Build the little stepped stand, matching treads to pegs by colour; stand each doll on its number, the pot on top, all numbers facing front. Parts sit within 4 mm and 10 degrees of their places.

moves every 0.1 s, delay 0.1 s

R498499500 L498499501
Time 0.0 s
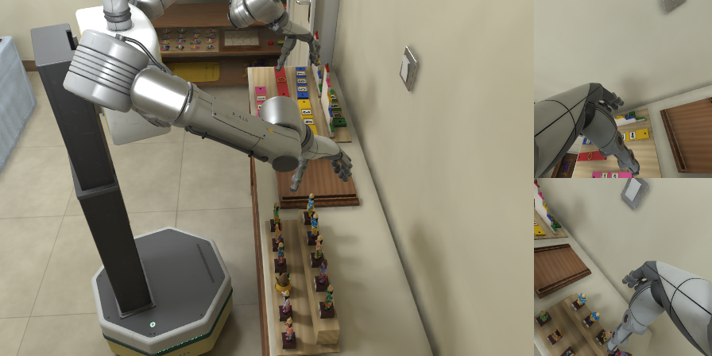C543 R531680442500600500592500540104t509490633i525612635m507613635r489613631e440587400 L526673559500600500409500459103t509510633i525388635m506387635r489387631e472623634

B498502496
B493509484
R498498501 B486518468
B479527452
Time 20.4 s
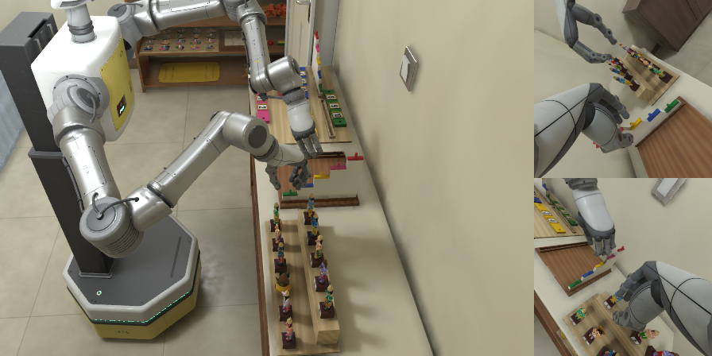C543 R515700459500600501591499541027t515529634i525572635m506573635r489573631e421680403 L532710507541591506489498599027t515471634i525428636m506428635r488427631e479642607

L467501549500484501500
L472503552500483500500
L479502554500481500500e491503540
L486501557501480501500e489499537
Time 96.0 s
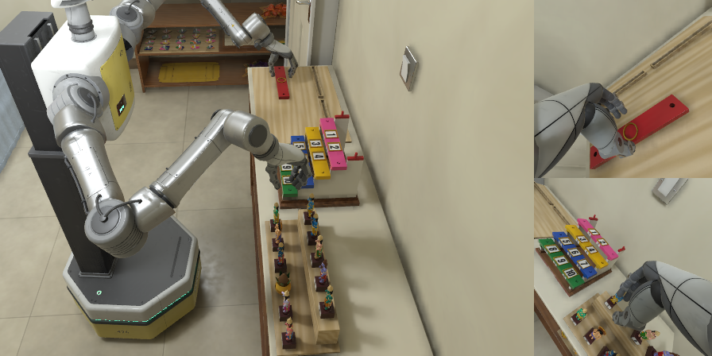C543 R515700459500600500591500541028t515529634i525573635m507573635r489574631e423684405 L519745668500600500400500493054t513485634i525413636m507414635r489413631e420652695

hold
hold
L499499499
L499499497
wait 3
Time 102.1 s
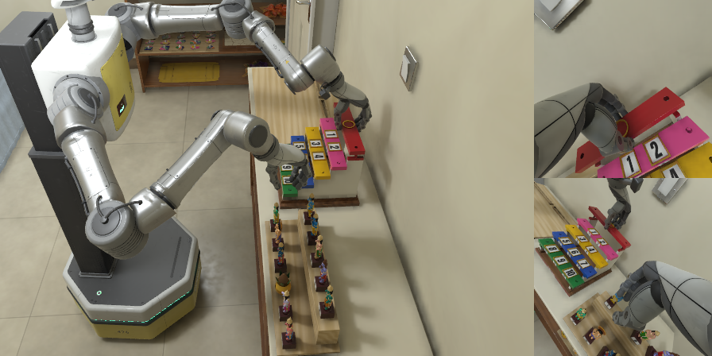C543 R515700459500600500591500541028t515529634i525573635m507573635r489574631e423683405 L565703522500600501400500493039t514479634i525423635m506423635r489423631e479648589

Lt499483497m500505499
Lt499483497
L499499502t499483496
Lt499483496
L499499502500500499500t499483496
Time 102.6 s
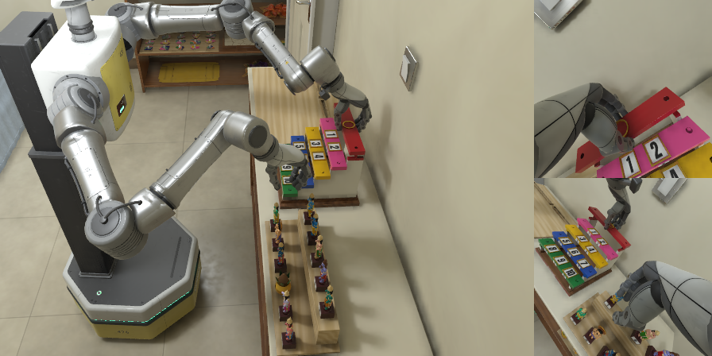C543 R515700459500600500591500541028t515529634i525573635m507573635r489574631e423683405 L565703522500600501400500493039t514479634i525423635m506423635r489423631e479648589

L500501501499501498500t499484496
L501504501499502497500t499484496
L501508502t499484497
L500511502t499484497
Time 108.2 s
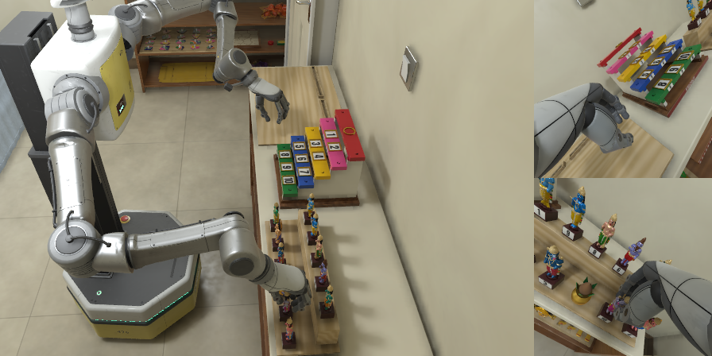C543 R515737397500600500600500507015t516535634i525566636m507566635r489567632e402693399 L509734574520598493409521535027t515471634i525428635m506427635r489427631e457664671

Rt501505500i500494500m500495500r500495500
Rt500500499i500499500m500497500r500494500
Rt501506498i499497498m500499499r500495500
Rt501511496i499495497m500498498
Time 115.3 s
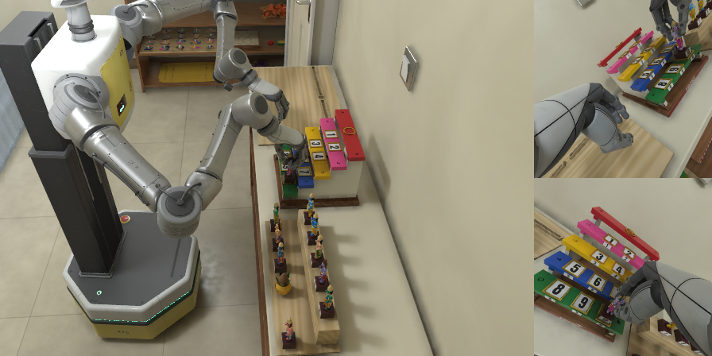C543 R520724506502600501600498501009t516537635i526563636m506563636r489557632e450699431 L509734574520598493409521535027t515471634i525428635m506427635r489427631e457664671

Ri500501500m500501500
Rt500497500i500503500m500503500r500504500
Rt499495500i500506500m500506500r500508500
R499497500t499492500i500508500m500508500r500514500
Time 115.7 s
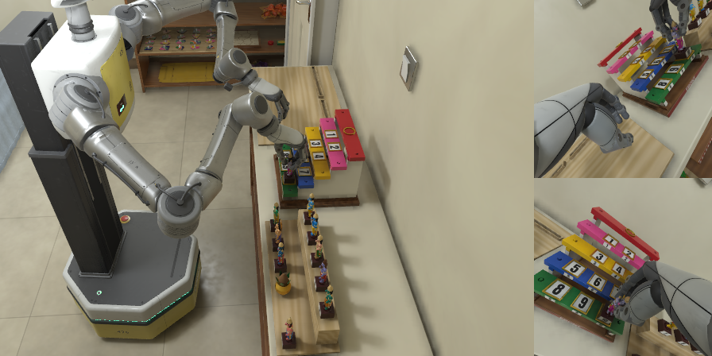C543 R520723506502600501600498501013t516536635i525565636m506565636r489559632e450699431 L509734574520598493409521535027t515471634i525428635m506427635r489427631e457664671

R499488500e504491500
R499478499
R500470496
R501467491
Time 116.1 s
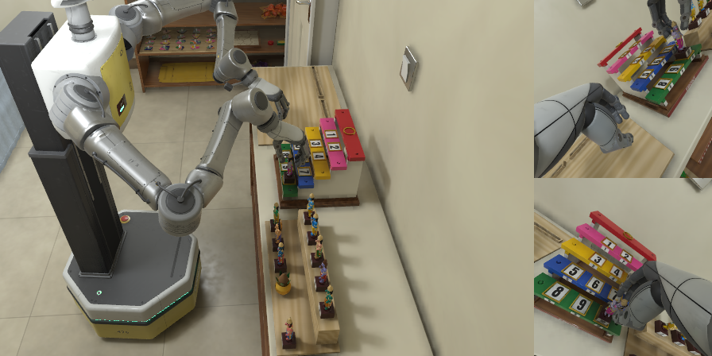C543 R520719506502600501600498501028t515529635i525573636m506572636r489573632e451696431 L509734574520598493409521535027t515471634i525428635m506427635r489427631e457664671

R505469475
R509474459500499501500
R511480449
R512484446500498500500
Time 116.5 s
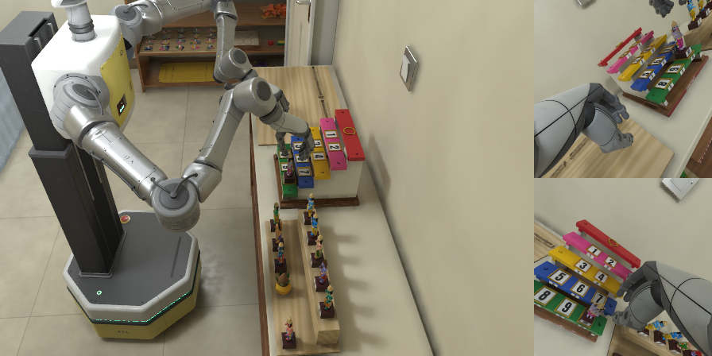C543 R522707497502600501600498502028t515528635i525573636m506573636r489573632e449688426 L509734574520598493409521535027t515471634i525428635m506427635r489427631e457664671

R512488446
R512490446499498500500e479485478
R512495445
R513498445499499500500
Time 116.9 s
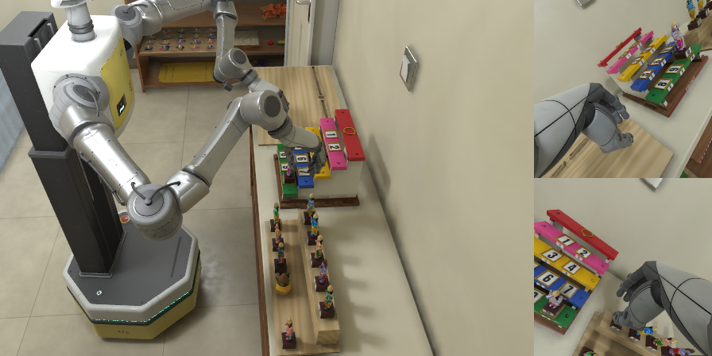C543 R527702474501600501600499505028t515528635i525573636m506573636r489573632e439682415 L509734574520598493409521535027t515471634i525428635m506427635r489427631e457664671

R512503445500499500500
R512506448500499500500
R509513458
R506518472499500500500
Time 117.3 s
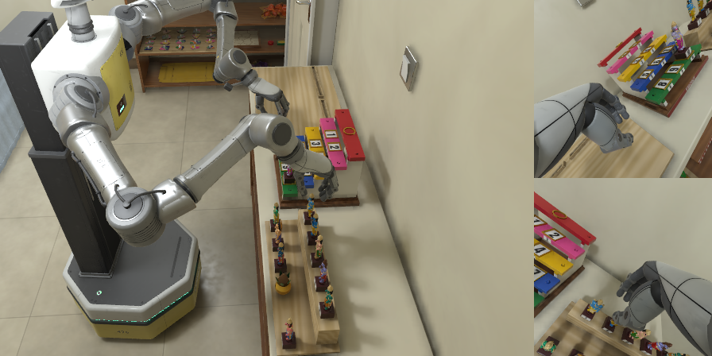C543 R533703451500600501600500507028t515528635i525573636m506573636r489573632e432679409 L509734574520598493409521535027t515471634i525428635m506427635r489427631e457664671

R502514487
R500507497
R499501501
hold
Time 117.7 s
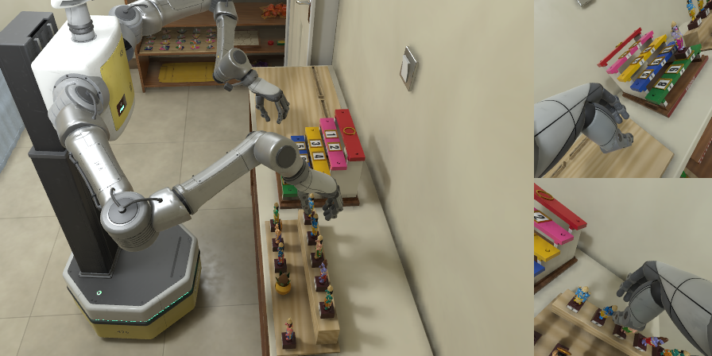C543 R534709443500600500600500507028t515528635i525573636m506573636r489573632e430681408 L509734574520598493409521535027t515471634i525428635m506427635r489427631e457664671

hold
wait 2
R499498503
hold
hold
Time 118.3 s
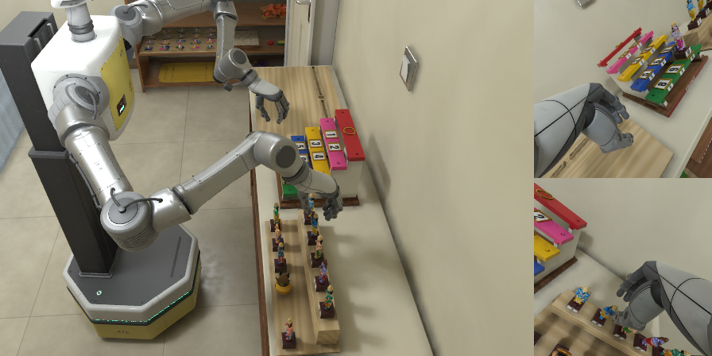C543 R535709444500600500600500507028t515528635i525573636m506573636r489573632e430681408 L509734574520598493409521535027t515471634i525428635m506427635r489427631e457664671

hold
R498509501
R498520501500499500500t501504500i499496500m500497500r500498500
R498527500t501507500i499493500m500494500r500494500
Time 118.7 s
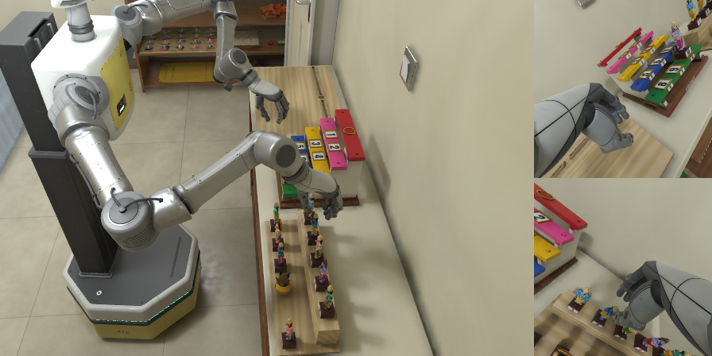C543 R534710444500600500600500507028t515528635i525573636m506573636r489573632e430682408 L509734574520598493409521535027t515471634i525428635m506427635r489427631e457664671

R498526500t501507500i500493500
R498517501t501506500i500493500m500494500r500494500
R499507501t500500499i500493499m500494499r500494500
Ri500493499m500494499r500494500
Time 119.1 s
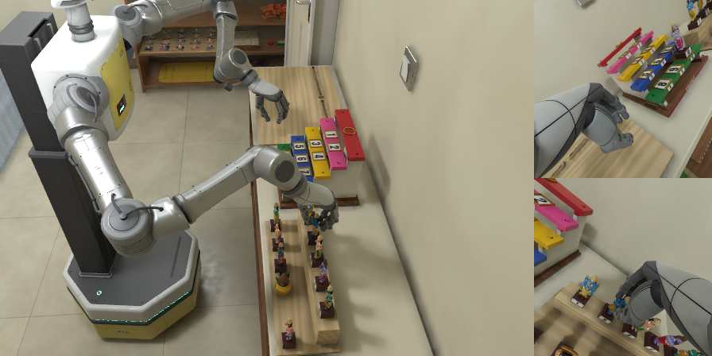C543 R534720444500600500600500508014t516535635i525566636m506566636r489567632e428687408 L509734574520598493409521535027t515471634i525428635m506427635r489427631e457664671

Rt500498500i500498500m500494500r500494500
Rm500495500r500494500
Rt500501500i500498500m501500500r500494500
Rt501507498i499495498m500500499
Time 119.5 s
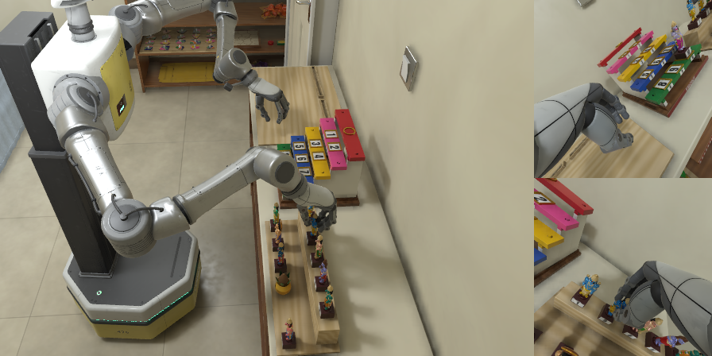C543 R534721444500600500600500508012t515532635i525561636m506560636r489559632e428687408 L509734574520598493409521535027t515471634i525428635m506427635r489427631e457664671

Rt501512496i499493497m500499498
Rt501512497
Rt500508498i499495498m500497499
R498497501t500507499
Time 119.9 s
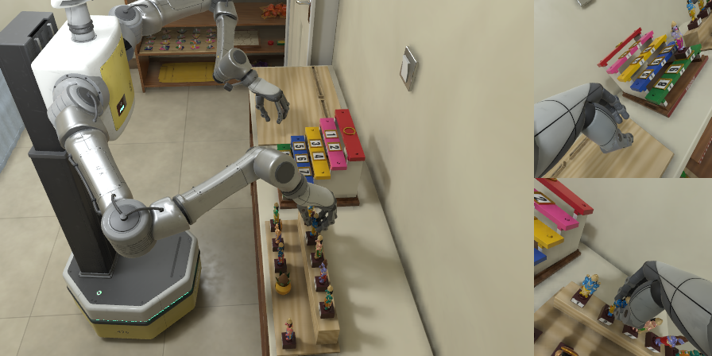C543 R534721444500600500600500508009t516535634i525560635m507561635r489555632e428687408 L509734574520598493409521535027t515471634i525428635m506427635r489427631e457664671

R499493501t500507498
R499484501t500507498
R499473501
R498459503
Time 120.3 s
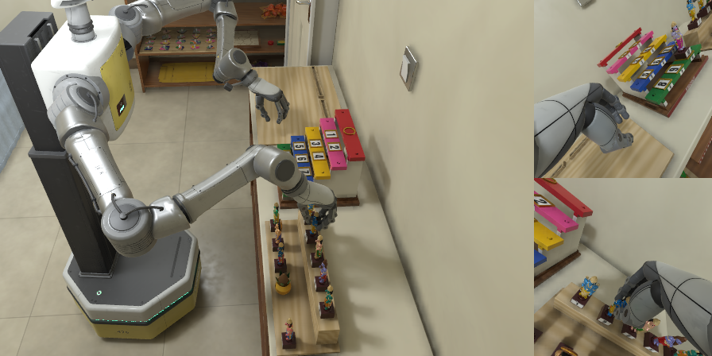C543 R534718444500600500600500507009t516535634i525560635m507561635r489555632e428686408 L509734574520598493409521535027t515471634i525428635m506427635r489427631e457664671

R497450506t500509498i499494498
R496445511t500510497m499496498
R495447517499500501500t501511497i499493498
R492453527t500511497e518477510
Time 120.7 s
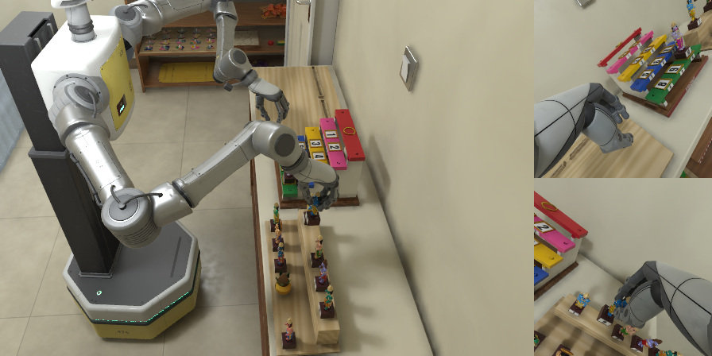C543 R534700446500600500600500507009t516535634i525560635m507561635r489555632e431678409 L509734574520598493409521535027t515471634i525428635m506427635r489427631e457664671

R489461537498500501500t501512497i499491497m500495498r500499500e519480512
R487473546498500502500t500512497
R486484551498500502500t500512497i498492497
R486493554498500502500t500512497
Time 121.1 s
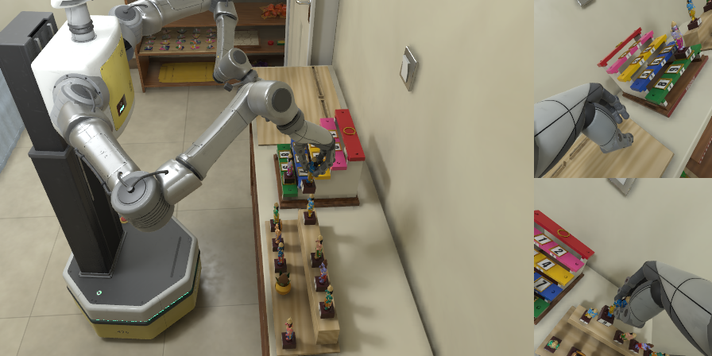C543 R530684460499600498600501507008t516535634i526559636m506561635r489555632e438670413 L509734574520598493409521535027t515471634i525428635m506427635r489427631e457664671

R486498555498500502500t500512496
R487501555498500502500t500512496
R487503554498500502500t500512496
R487506555497500502500t500512497m500495498
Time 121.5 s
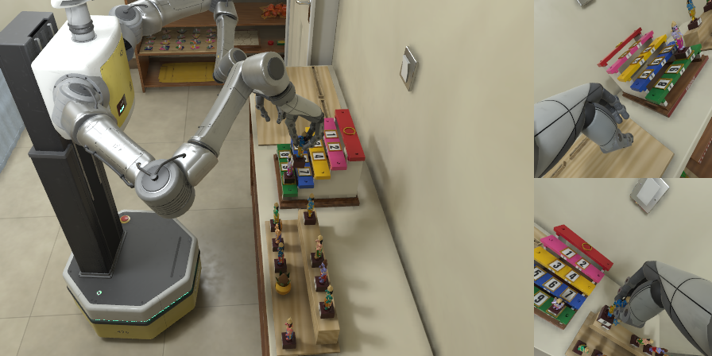C543 R525683482496600495600504507008t516535634i525560636m506561635r489554632e449669422 L509734574520598493409521535027t515471634i525428635m506427635r489427631e457664671

R488507554t500512497
R488508555498500502500t500512497e525493534
R489510553497500502500t500512496e523486533
R490514548497499502500t500512496e519484529
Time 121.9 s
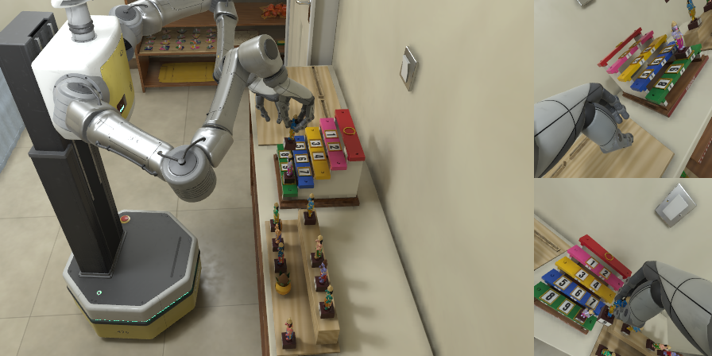C543 R521686505494599491600507506008t516535634i525560636m506560635r489554632e460669435 L509734574520598493409521535027t515471634i525428635m506427635r489427631e457664671

R493521540498499502500t500512496e515491525
R499532528499500501500t500512496m500494497e510504519
R503545517499500501500t500512496
R505546507t500512497
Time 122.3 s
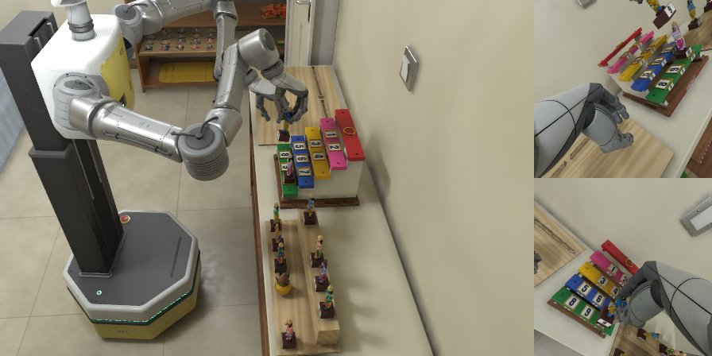C543 R519695522491599487599510506008t516535634i525560636m506560635r489554632e466665445 L509733574520598493409521534027t515471634i525428635m506427635r489427631e457664671

R505538502t500512497
R502523500t500512497
R500509500t500511497i499493498m499495498
R499501500t500510497i499494498
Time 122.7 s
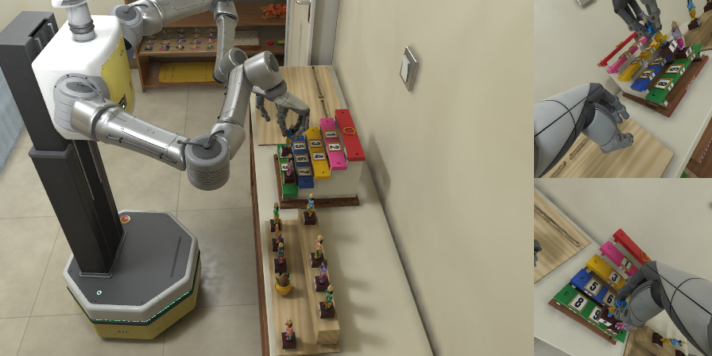C543 R521711524490599486599511507008t516535634i525559636m507560635r489554632e467674447 L509734574520598493409521535027t515471634i525428635m506427635r489427631e457664671

Rt499508498i499495498m500496498
R499499499t499508498
Rt499508498
Rt499509498
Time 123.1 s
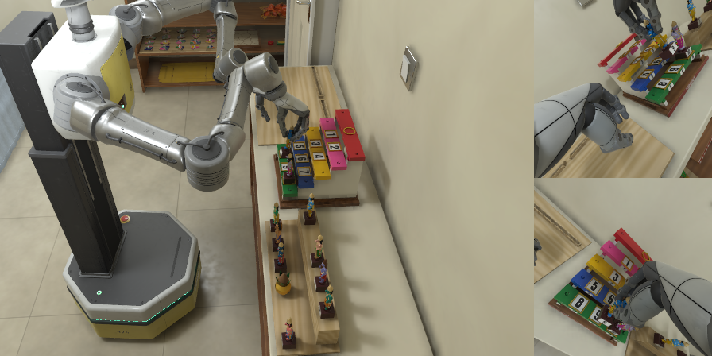C543 R521712524491599486599510507009t516535634i525560636m507560635r489554632e467675447 L509734574520598493409521534027t515471634i525428635m506427635r489427631e457664671

Rt499509498
R499499499t499509498i499495499
R499499498t499509497
Rt499509497
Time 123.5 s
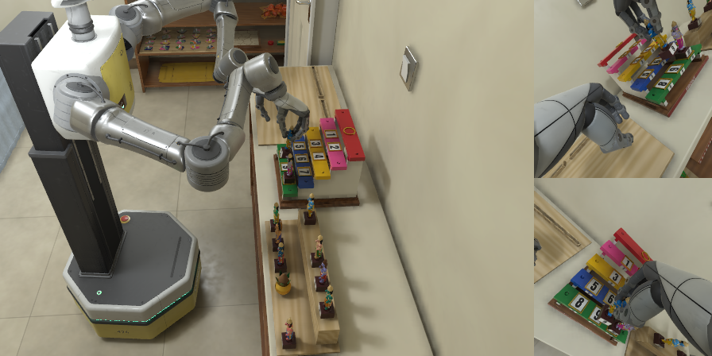C543 R521712524491599486599510507009t516535634i525560636m507560635r489554632e466675447 L509734574520598493409521535027t515471634i525428635m506427635r489427631e457664671

Rt499509497
Rt499509498
Rt499509498
R498503500501501499500t499509498
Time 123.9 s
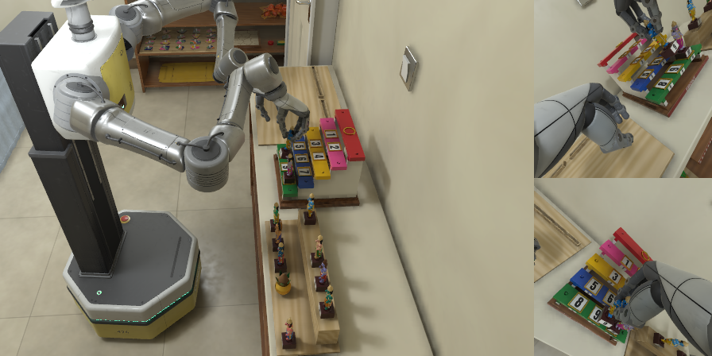C543 R521712524491599487599510507009t516535634i525560636m507560635r489554632e466675447 L509734574520598493409521535027t515471634i525428635m506427635r489427631e457664671

R499510499502503496500t499509498
R499518499503503496500t499509497
R499523499502502497500t499509497
R499521499t499509497
